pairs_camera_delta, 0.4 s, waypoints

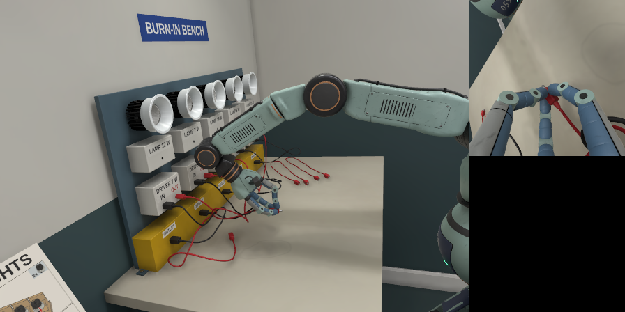R 116 153 1003, 75 64 17, -67 72 21, 6, tips 0 -7 144, 12 4 146, -12 4 146. Base. Camera 1298, -13 -95 -27

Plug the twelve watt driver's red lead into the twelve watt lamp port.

position x=+1 y=+4 z=+1 rotation rx=+0.0 ry=+0.1 rz=-0.1 grip=-3 thumb thumb_x=+0 thumb_y=+11 thumb_z=-6 index index_x=-24 index_y=-10 index_z=-15 middle middle_x=+23 middle_y=-10 middle_z=-14 | base forward=+0 left=+0 turn_left=+0.0
